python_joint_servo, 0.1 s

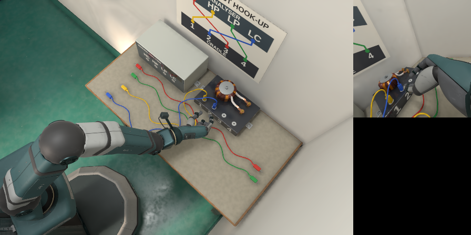R joints 9 37 117 -47 69, 705 -60 110, 77 45 -44, 54 -84 9, 12, tips 15 27 124, 16 66 125, 6 43 75. Torso joints 555. Camera 427 -319 1087, 18 30 -94, 84 -54 -2
arm.servo_j([0.149, 0.652, 2.040, -0.815, 1.210])
arm.gripper.move(0.012)
arm.move_thumb(0.015, 0.027, 0.124)
arm.move_index(0.016, 0.066, 0.125)
arm.move_middle(0.006, 0.043, 0.075)
torso.move(0.555)

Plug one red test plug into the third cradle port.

arm.servo_j([0.174, 0.531, 2.079, -0.702, 1.050])
arm.move_thumb(0.016, 0.028, 0.124)
arm.move_index(0.015, 0.066, 0.125)
